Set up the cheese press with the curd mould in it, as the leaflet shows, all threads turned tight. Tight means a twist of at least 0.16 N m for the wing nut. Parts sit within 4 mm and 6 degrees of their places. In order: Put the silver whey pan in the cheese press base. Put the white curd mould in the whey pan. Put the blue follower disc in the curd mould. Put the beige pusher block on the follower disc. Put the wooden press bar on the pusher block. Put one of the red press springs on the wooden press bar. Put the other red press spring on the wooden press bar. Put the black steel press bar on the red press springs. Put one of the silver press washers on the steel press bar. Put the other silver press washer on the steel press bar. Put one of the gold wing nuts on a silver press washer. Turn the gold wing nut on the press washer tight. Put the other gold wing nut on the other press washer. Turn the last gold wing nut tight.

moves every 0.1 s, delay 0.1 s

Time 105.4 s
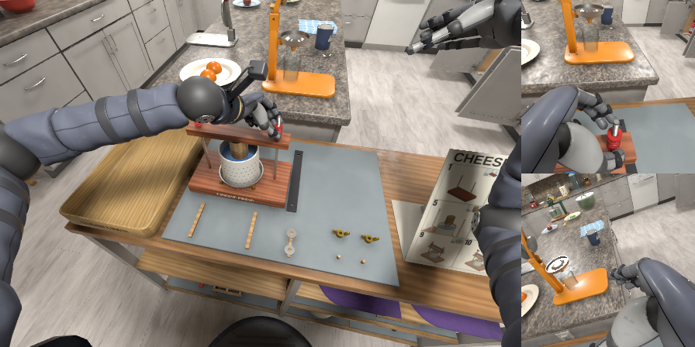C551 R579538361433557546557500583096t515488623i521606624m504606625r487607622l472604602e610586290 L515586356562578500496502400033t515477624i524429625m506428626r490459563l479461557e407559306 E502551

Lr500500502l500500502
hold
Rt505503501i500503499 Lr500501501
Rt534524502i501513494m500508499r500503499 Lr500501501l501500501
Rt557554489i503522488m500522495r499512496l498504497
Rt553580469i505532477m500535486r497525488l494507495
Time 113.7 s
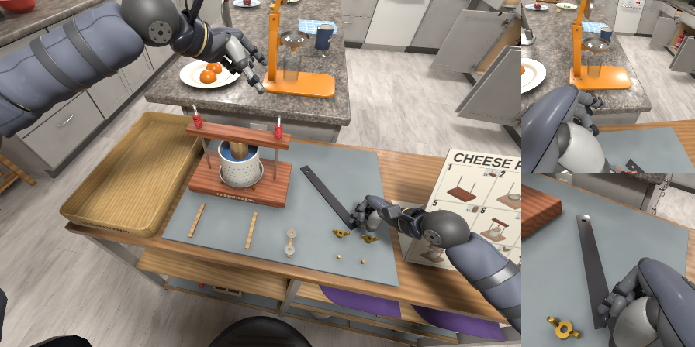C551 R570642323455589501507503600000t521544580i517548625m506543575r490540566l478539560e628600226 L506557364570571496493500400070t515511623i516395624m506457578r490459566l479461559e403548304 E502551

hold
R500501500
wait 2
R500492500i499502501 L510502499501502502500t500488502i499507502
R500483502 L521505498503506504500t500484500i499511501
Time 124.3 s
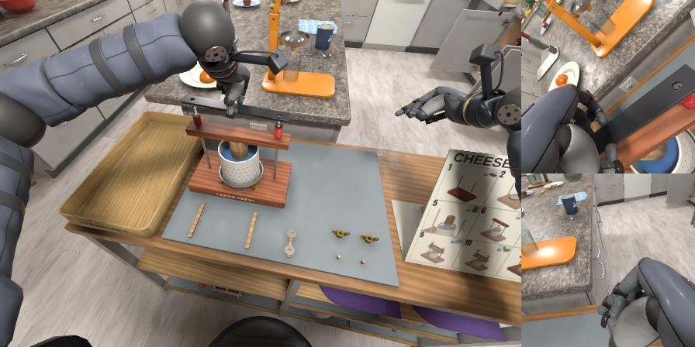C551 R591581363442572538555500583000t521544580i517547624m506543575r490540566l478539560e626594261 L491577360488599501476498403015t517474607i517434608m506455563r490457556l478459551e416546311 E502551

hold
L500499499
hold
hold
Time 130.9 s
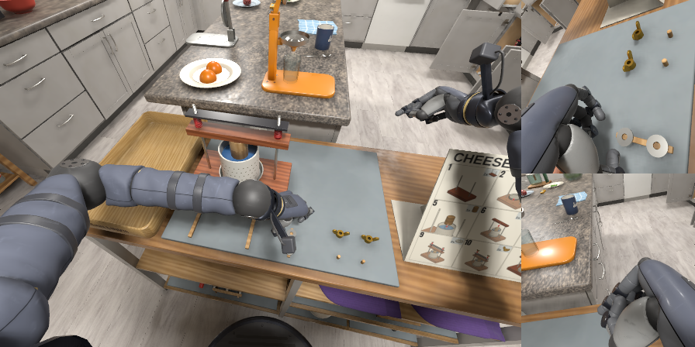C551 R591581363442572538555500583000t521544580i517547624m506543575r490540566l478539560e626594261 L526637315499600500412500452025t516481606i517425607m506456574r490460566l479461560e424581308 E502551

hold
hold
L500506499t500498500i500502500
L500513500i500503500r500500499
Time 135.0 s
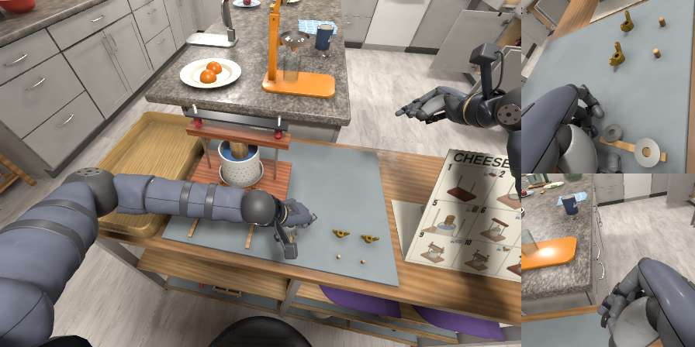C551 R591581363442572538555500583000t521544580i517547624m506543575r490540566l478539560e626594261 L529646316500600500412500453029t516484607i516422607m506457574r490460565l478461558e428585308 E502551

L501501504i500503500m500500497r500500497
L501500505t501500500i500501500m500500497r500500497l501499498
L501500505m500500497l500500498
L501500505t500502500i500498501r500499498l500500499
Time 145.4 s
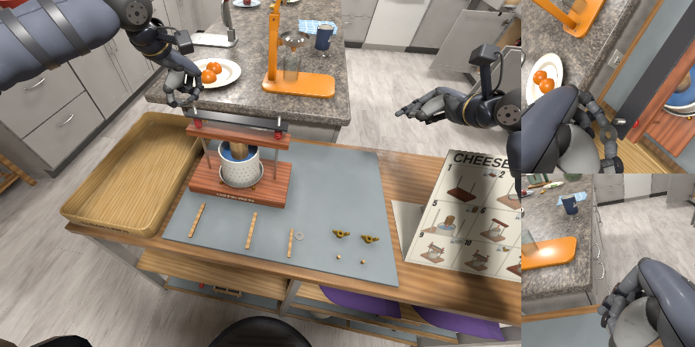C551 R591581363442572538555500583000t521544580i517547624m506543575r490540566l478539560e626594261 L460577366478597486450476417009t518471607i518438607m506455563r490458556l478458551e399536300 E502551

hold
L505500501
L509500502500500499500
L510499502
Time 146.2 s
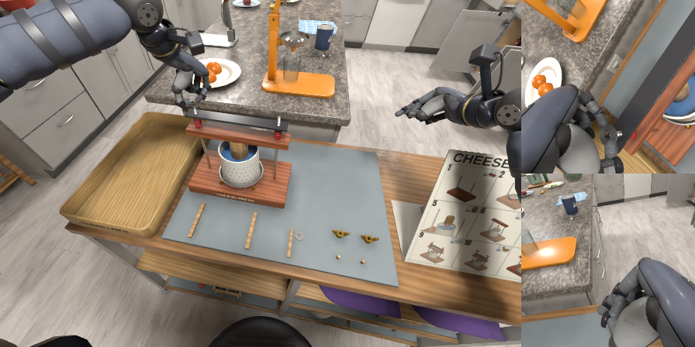C551 R591581363442572538555500583000t521544580i517547624m506543575r490540566l478539560e626594261 L464578366479597486450477417009t518471607i518438607m506455563r490458556l478458551e401537302 E502551

L499504500
L499504500
L500504500
L500504500
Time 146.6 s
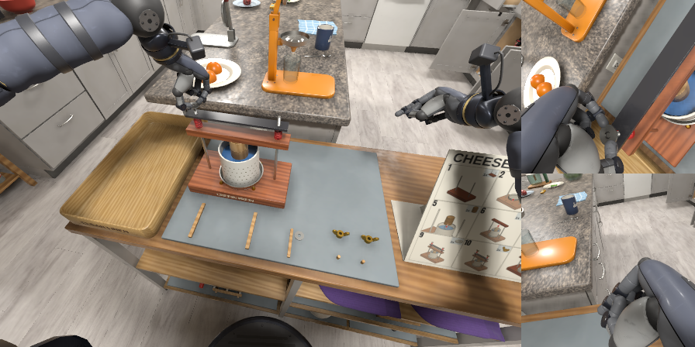C551 R591581363442572538555500583000t521544580i517547624m506543575r490540566l478539560e626594261 L464580367479597486450477417009t518471607i518438607m506455563r490458556l478458551e401537302 E502551

L500504500
hold
hold
hold
L500502500501500497500
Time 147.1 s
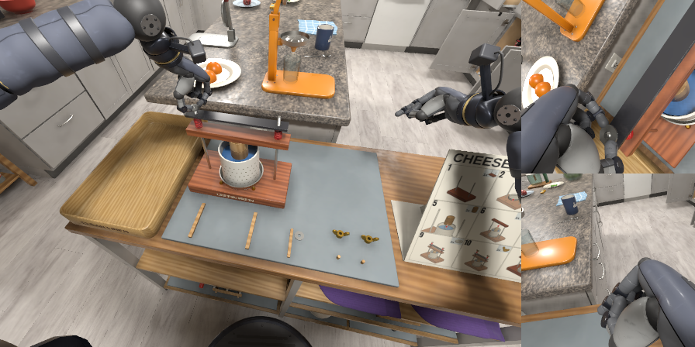C551 R591581363442572538555500583000t521544580i517547624m506543575r490540566l478539560e626594261 L464581367479597486450477417009t518471607i518438607m506455563r490458556l478458551e401538302 E502551

L500505500503500495500e491502493
L499506499504500494500
L499504499503500495500
L500503500502500497500t499497497i500504500r500499500
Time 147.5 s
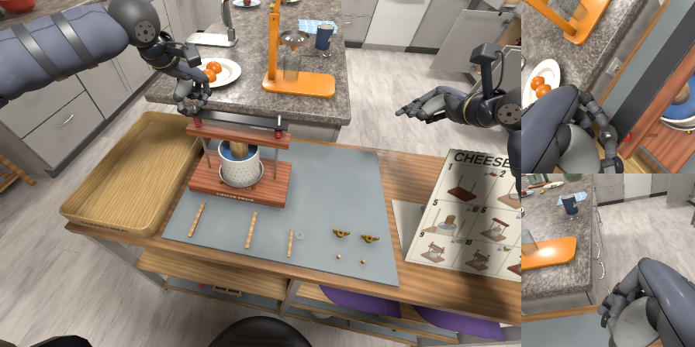C551 R591581363442572538555500583000t521544580i517547624m506543575r490540566l478539560e626594261 L465582367485598490448483416009t518471607i518438607m506455563r490458556l478458551e398539300 E502551

hold
hold
hold
Lt500498499i501503499
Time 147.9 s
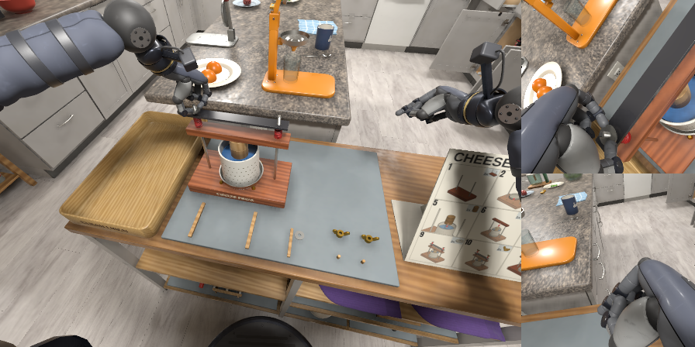C551 R591581363442572538555500583000t521544580i517547624m506543575r490540566l478539560e626594262 L465583367488599492448486416009t517471607i518437608m506455563r490457556l478458551e397540299 E502551

Lt500499499i500501499
Lt500501500i500499500
Lt500502500i500498500
Lt500504501i500496501
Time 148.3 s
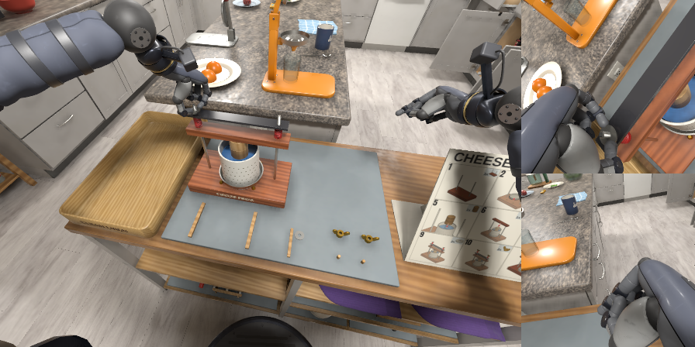C551 R591581363442572538555500583000t521544580i517547624m506543575r490540566l478539560e626594261 L465583367488599491448486416010t517471607i518437608m506455563r490457556l478458551e397540299 E502551

L500500500t499505500i499495501
Lt499507500i498489500m500501505r500501502l500502504
Lt499504499i498489499m500502507r500502506l500501503
Lt500502499i499491499m500502508r500501504l501502506
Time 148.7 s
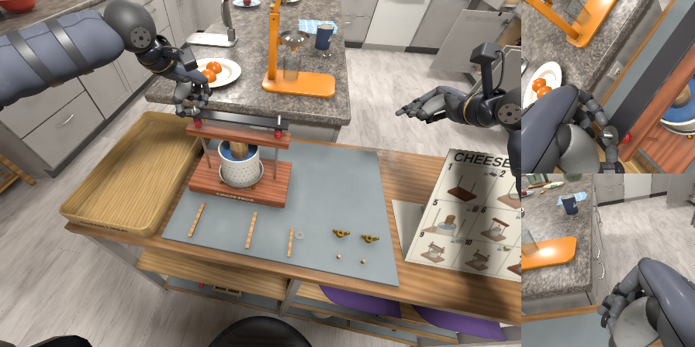C551 R591581363442572538555500583000t521544580i517547624m506543575r490540566l478539560e626594261 L465583367488599491448486416018t517477607i517432608m506456564r490457557l478459551e397540299 E502551

Li500499500m500500506l501501504
Li500503501m500499504r500500502l500500503
Li500503500l500500502
Li500502500r500500502l500500502
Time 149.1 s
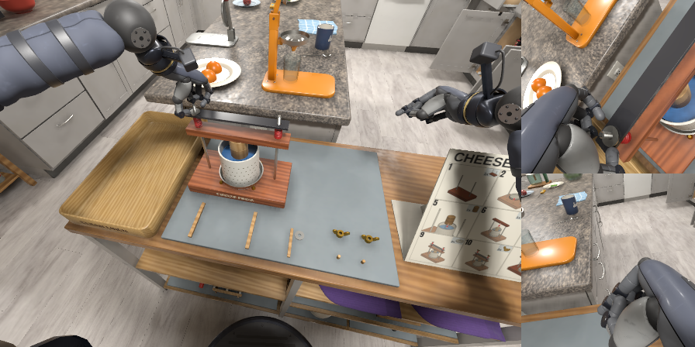C551 R591581363442572538555500583000t521544580i517547624m506543575r490540566l478539560e626594261 L465583367488599491448486416023t517479606i516425608m506457573r490459561l479461557e397540299 E502551

Lm500500501r500500502
Lr500500502
L500498500t500502500i500498500r500500502l501500501
L500491499
L502484497r500501501
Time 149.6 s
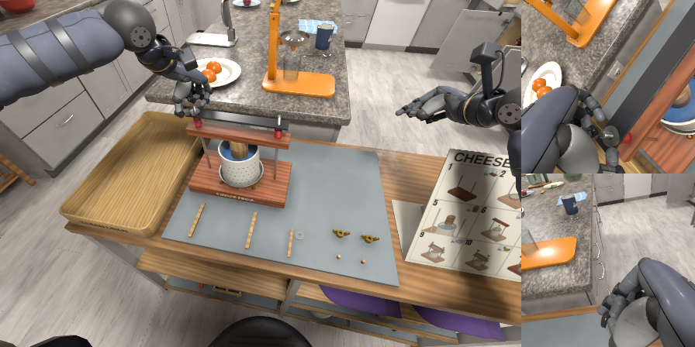C551 R591581363442572538555500583000t521544580i517547624m506543575r490540566l478539560e626594261 L465582367488599491448486416023t516480606i516426608m506457574r490459565l479461559e397540299 E502551

L511484487r500501501
L521488474500499500500
L527496466501498499500
L529504462501498499500
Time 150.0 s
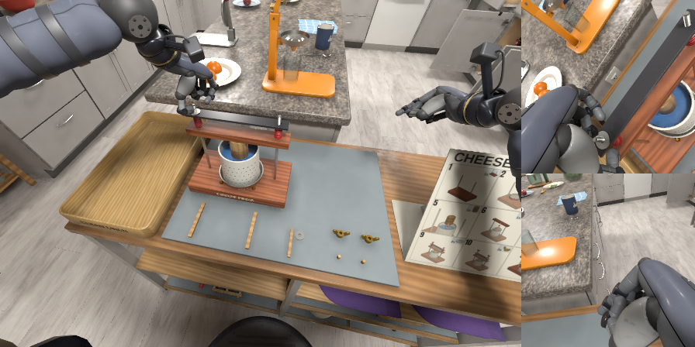C551 R591581363442572538555500583000t521544580i517547624m506543575r490540566l478539560e626594261 L471576359488599492449487415025t517481606i516425608m506457574r490460566l479461560e397537298 E502551

L530511462500498499500
L530516463500498499500e508497506
L529521465500498499500
L528524467501498499500
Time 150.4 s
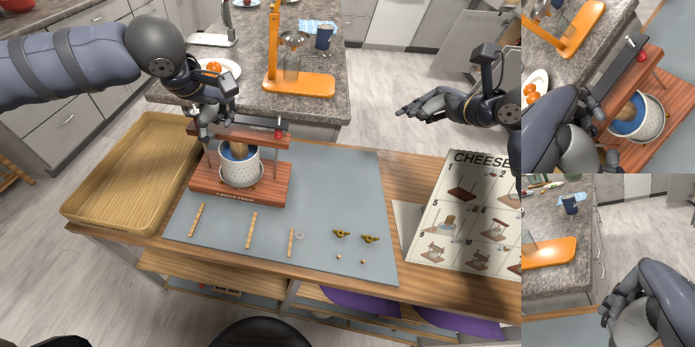C551 R591581363442572538555500583000t521544580i517547624m506543575r490540566l478539560e626594261 L484582342490599493451488413025t517481606i516425608m506457574r490460566l479461560e399536300 E502551

L527528469501497499500
L527531471501497498500
L527534474501497498500
L527536477501496499500
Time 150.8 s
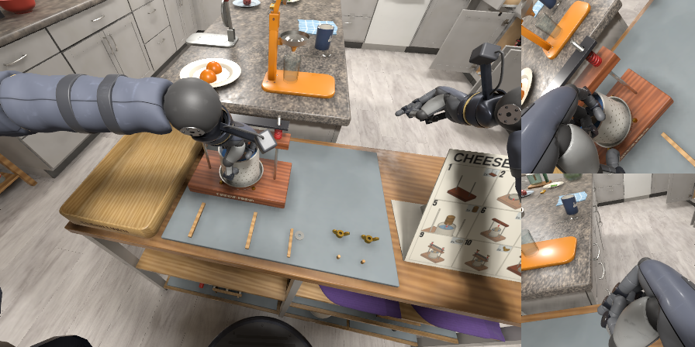C551 R591581363442572538555500583000t521544580i517547624m506543575r490540566l478539560e626594261 L496595329492600494455491411025t517481606i516425608m506457574r490460566l479461560e406540306 E502551

L527537480501496499500e531518517
Re500500499 L527538482501496498500
L528538484501496498500
L529538486502496498500
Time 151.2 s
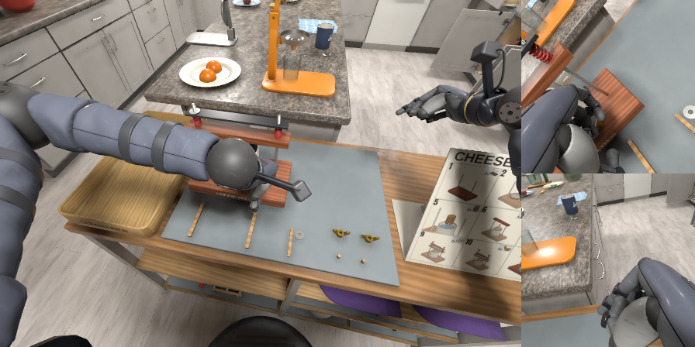C551 R591581363442572538555500583000t521544580i517547624m506543575r490540566l478539560e626595261 L508611321494600495460493409025t517481606i516425608m506457574r490460566l479461560e420548313 E502551

L530539487502496498500
L531537490502495498500
L530535491502495498500
L529531492502496498500
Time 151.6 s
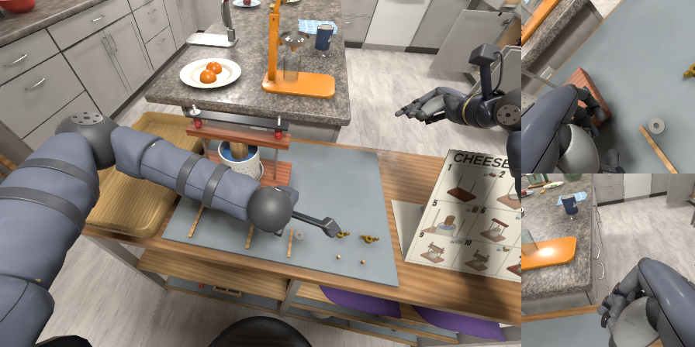C551 R591581363442572538555500583000t521544580i517547624m506543575r490540566l478539560e626594261 L522629315497600498466497406025t517481606i516425608m506457574r490460566l479461560e436562317 E502551

L524524493502497498500
L518517495502497498500e521513498
L510509498
hold
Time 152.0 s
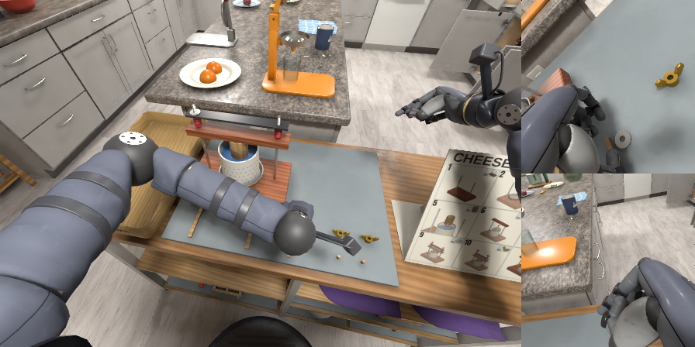C551 R591581363442572538555500583000t521544580i517547624m506543575r490540566l478539560e626594261 L532638313500600500471500404025t517481606i516425608m506457574r490460566l479461560e449571316 E502551

hold
hold
hold
L499506500t500499500
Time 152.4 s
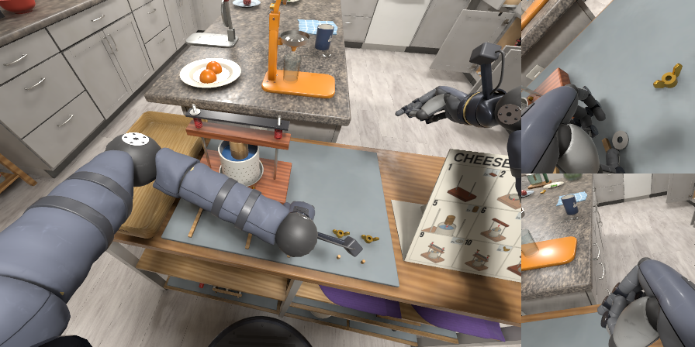C551 R591581363442572538555500583000t521544580i517547624m506543575r490540566l478539560e626594261 L532638313500600500471500404025t517481606i516425608m506457574r490460566l479461560e450572316 E502551

L499513500t500498500i500503499m500500499r500500499l500500499
L499516500i500502500m500499500r500500501l500501500
L500515500i500502500m500500499r500500499l500500499
L500512500m500500501r500500501l500500501
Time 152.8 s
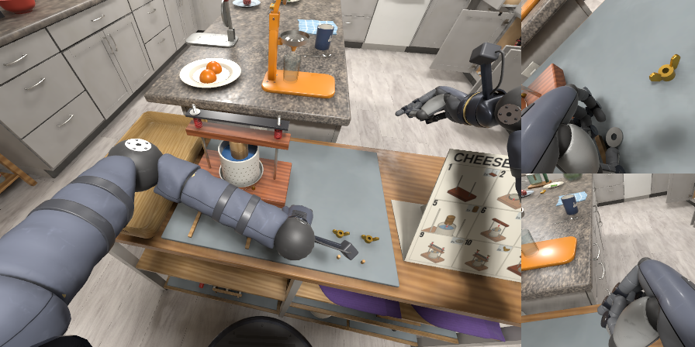C551 R591581363442572538555500583000t521544580i517547624m506543575r490540566l478539560e626594261 L532644313500600500471500404022t517479606i517427607m506456574r490460566l479461559e450575315 E502551

L500509500i500502500m500501500r500500499l500499500
Li500500501m500500501r500500501l500500501
L499502499i500499501
hold
hold
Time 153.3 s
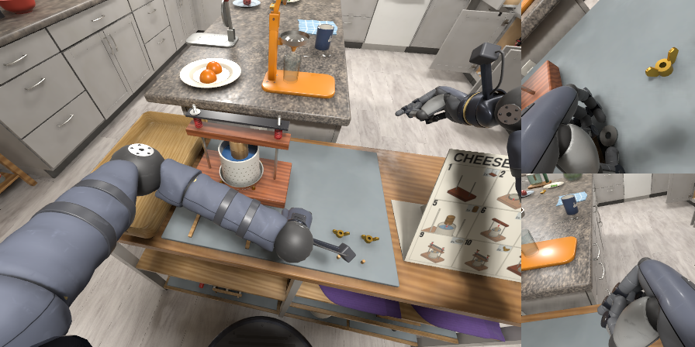C551 R591581363442572538555500583000t521544580i517547624m506543575r490540566l478539560e626594261 L532646313500600501471501404021t517478606i517428607m506456575r490460566l478461560e450577314 E502551

Lt500495501i500504501
hold
Lt501496500
Lt501497500i501505501
Li501505500
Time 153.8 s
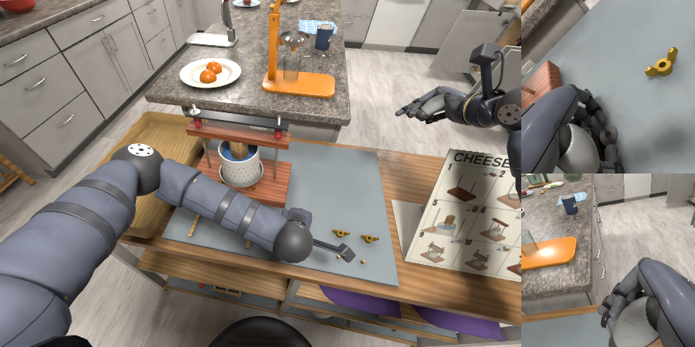C551 R591581363442572538555500583000t521544580i517547624m506543575r490540566l478539560e626594261 L532646313500600501471501404016t517475607i517431607m506456575r490460566l478461560e450577315 E502551

Lt500498500
Lt500498500i500505500
Lt500497500
Lt500501500i500501500
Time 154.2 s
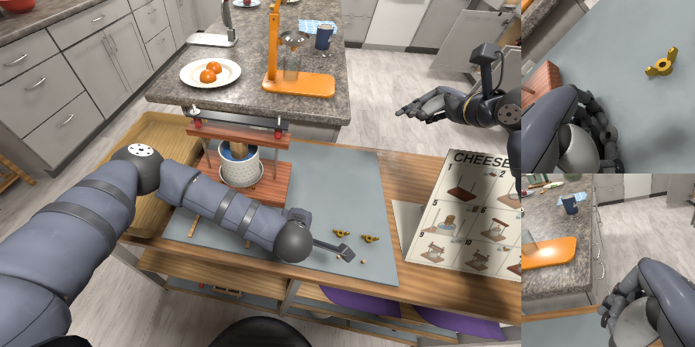C551 R591581363442572538555500583000t521544580i517547624m506543575r490540566l478539560e626594261 L532646313500600500471501404012t517473606i518436607m506456575r490460566l478461560e450577314 E502551

Lt500498499i500502499m500500498r500500498l500500498
Lt500497499i500503499m500500497r500500497l501500497
Lt500496499i500504499m500500497
Li501504499m500500497r500500497l501499497
Lm500500497r500500497
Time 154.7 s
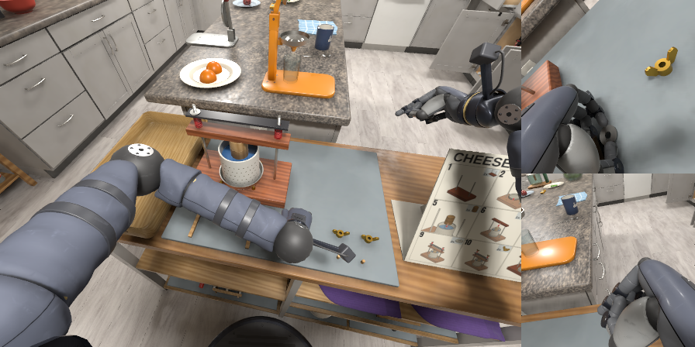C551 R591581363442572538555500583000t521544580i517547624m506543575r490540566l478539560e626594262 L532646313500600500471501404011t517472606i518436607m506456572r490460564l479461557e450577315 E502551

hold
L500497500m500500497r500499497l500500498
L500488500e500491503
L499475501t500496498i500506498m500500497l500499498e499483505
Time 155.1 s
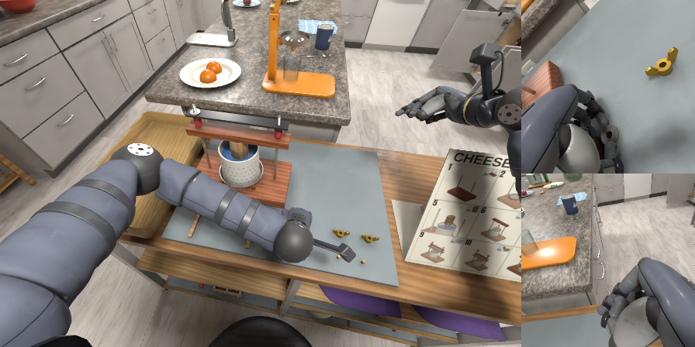C551 R591581363442572538555500583000t521544580i517547624m506543575r490540566l478539560e626594261 L532645313500600500471500404010t517471606i518437608m506456568r490460560l479460555e450577314 E502551

L499464501m500500497r500499498l500499498e497478506
L497457503i501506498m500500497r500499498e494475506
L496452506m500499498r500499498l500499498e492472506
L494450510m500499498e489470505
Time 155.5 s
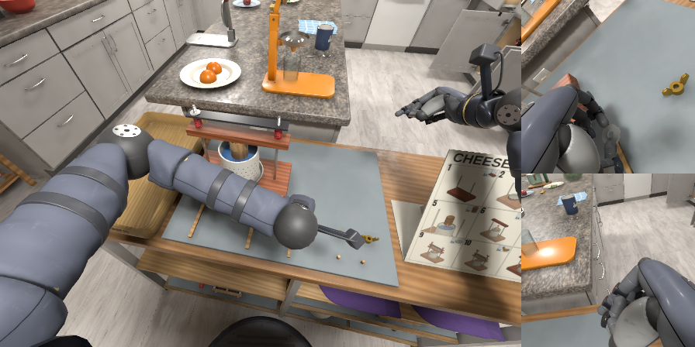C551 R591581363442572538555500583000t521544580i517547624m506543575r490540566l478539560e626594261 L531629314500600500471500404010t517471607i518437608m506456565r490458558l479459552e448568317 E502551

L492450513e488470503
L491451516r499499499e483470502
Re500500500 L490453519e482472500
Re500500500 L488455522e481474498
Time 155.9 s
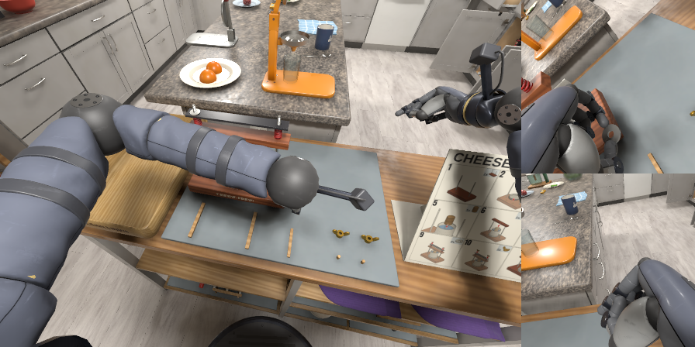C551 R591581363442572538555500583000t521544580i517547624m506543575r490540566l478539560e626594261 L527607321500600500471500404010t517471607i518437608m506455563r490458557l478458551e443555318 E502551

L487458525e480476497
L487460529
L486461531
L484463533
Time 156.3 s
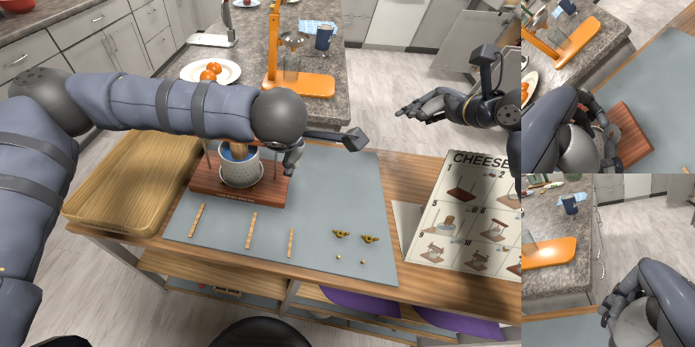C551 R591581363442572538555500583000t521544580i517547624m506543575r490540566l478539560e626594261 L522589332500600500471500404010t517471607i518437608m506455563r490457556l478458551e434544317 E502551

L484466536
L484472537
L484479537e490492496
L487492530e492497497
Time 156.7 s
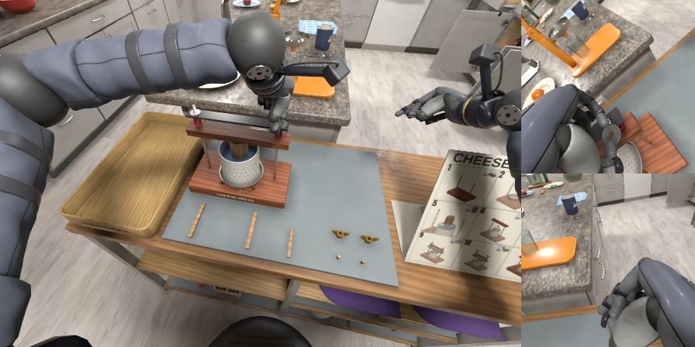C551 R591581363442572538555500583000t521544580i517547624m506543575r490540566l478539560e626595261 L515575348500600500471500404010t517471607i518437608m506455563r490457556l478458551e428539315 E502551

L492504520
L496509510
L499506503501500500500
L500502500
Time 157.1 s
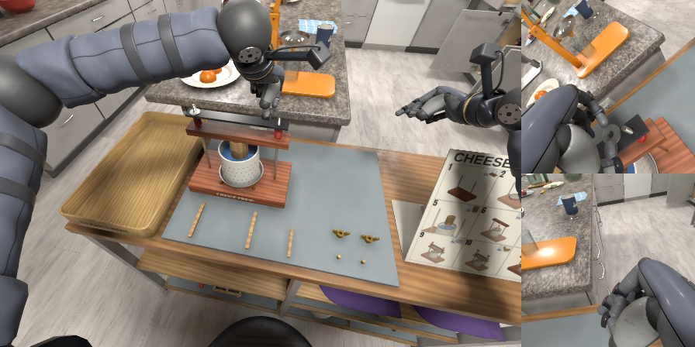C551 R591581363442572538555500583000t521544580i517547624m506543575r490540566l478539560e626594261 L512575356500600500471500404010t517471607i518437608m506455563r490457556l478458551e426539314 E502551

hold
hold
L503500500499500498500
L507501500499500496500
L508501500499500495500
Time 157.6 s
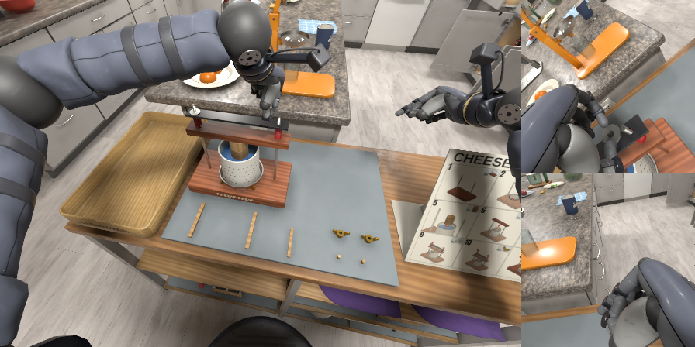C551 R591581363442572538555500583000t521544580i517547624m506543575r490540566l478539560e626594261 L512576356501600500471500404010t517471607i518437608m506455563r490457556l478458551e426539314 E502551

L507501500499500495500
L505503500499500497500
L502505500
L500505499
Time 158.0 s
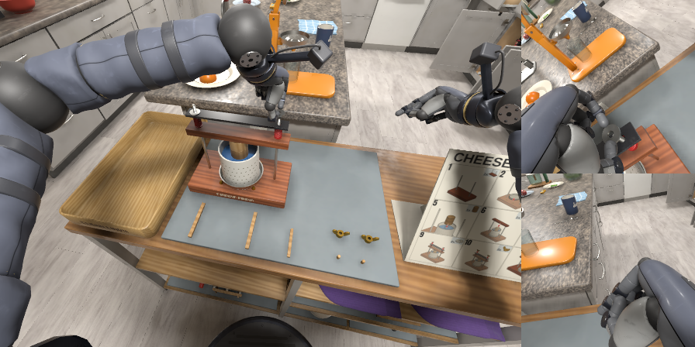C551 R591581363442572538555500583000t521544580i517547624m506543575r490540566l478539560e626594261 L515577356507600499471501404010t517471607i518437608m506455563r490457556l478458551e426541315 E502551

L500504499
L500503500
L500503500
L499504500
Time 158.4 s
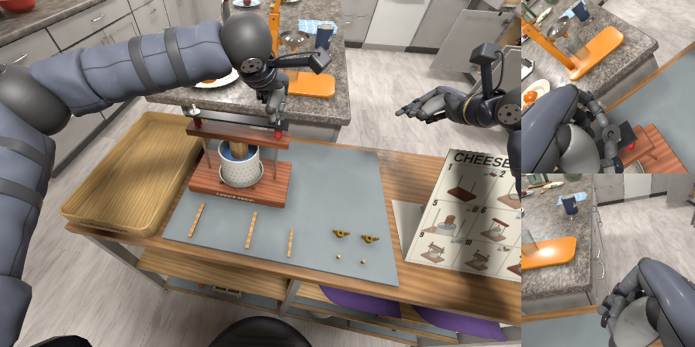C551 R591581363442572538555500583000t521544580i517547624m506543575r490540566l478539560e626594261 L516579356507600498471501404010t517471607i518437608m506455563r490457556l478458551e426543315 E502551

L499504500
hold
hold
hold
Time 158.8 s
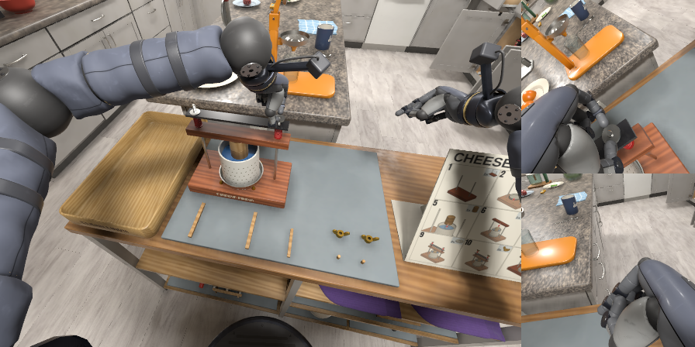C551 R591581363442572538555500583000t521544580i517547624m506543575r490540566l478539560e626594261 L515580356507600498471501404010t517471607i518437608m506455563r490457556l478458551e426543315 E502551

L500504500
L500507500500500499500
L500508499
L500507499
hold
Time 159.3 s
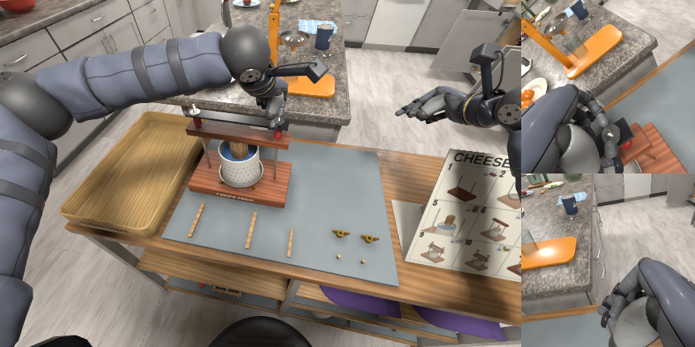C551 R591581363442572538555500583000t521544580i517547624m506543575r490540566l478539560e626594261 L516582356508600498471501404010t517471607i518437608m506455563r490457556l478458551e425545315 E502551

hold
hold
Lt500498499i501503498
Lt500501500i500501500
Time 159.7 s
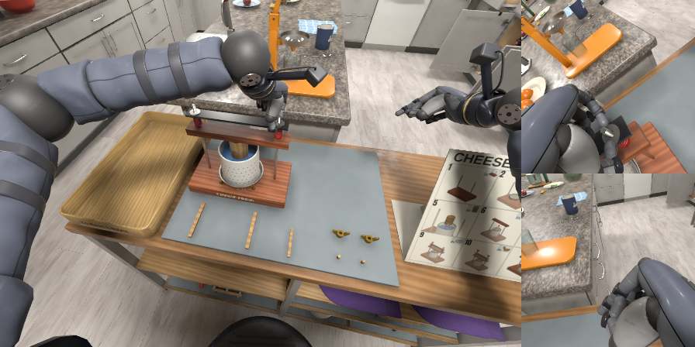C551 R591581363442572538555500583000t521544580i517547624m506543575r490540566l478539560e626594261 L516583355508600498471501404010t517471607i518437608m506455563r490457556l478458551e425546315 E502551

Lt500502500i500498500
L500500500t500503500i500497500
Lt499505500i499494500m500500501r500500501l500500501
Lt499506500i498492500m500501505r500501502l501502503
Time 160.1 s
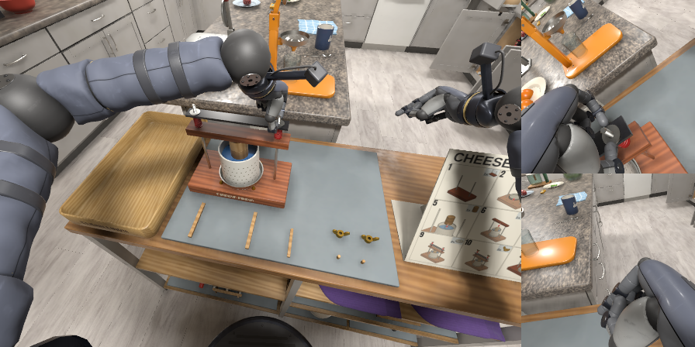C551 R591581363442572538555500583000t521544580i517547624m506543575r490540566l478539560e626594261 L516583356508600498471501404013t517473607i518434608m506455563r490457556l478458551e425546315 E502551

Li499494500m500502507r500502506l500501503
Lm500501508r500500505l501502505
Lm500500506r500501503l500501503
Lr500500502l500500503
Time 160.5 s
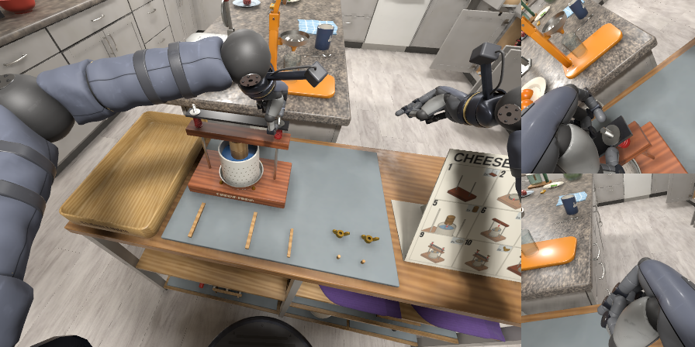C551 R591581363442572538555500583000t521544580i517547624m506543575r490540566l478539560e626594261 L516583356508600498471501404021t516479607i517428608m506457571r490459562l478460556e425546315 E502551

Lm500500502r500500502l500500502
Lr500500502
Lm500500501r500500502
Ll501500501
Lr500500501
L499496500r500501501
L499489500l500501501
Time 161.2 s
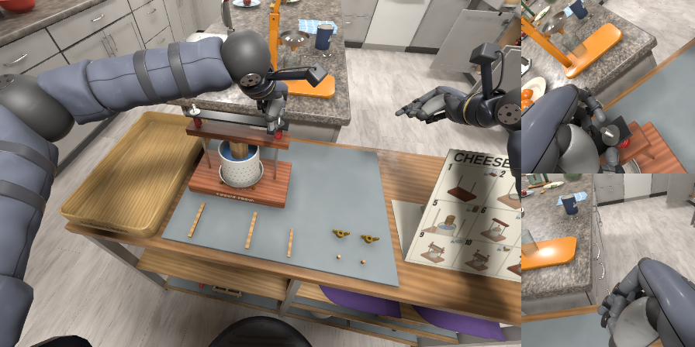C551 R591581363442572538555500583000t521544580i517547624m506543575r490540566l478539560e626594261 L516583355508600498471501404022t516479607i517428608m506457574r490459565l479460559e425546315 E502551

L500488500
L501493500
L500498500
hold
